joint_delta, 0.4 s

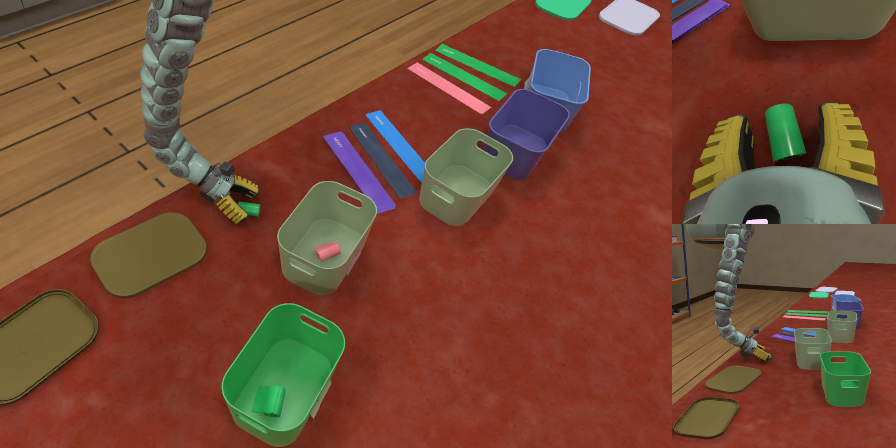R joints 55 7 4 -4 47 -22 -2, 309 83 31, 19 81 -55, 97 -23 0, 60. Torso joints 812. Camera 1215 203 1099, -63 7 -78, -1 100 10

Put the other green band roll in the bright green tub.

R493485499523498492540499
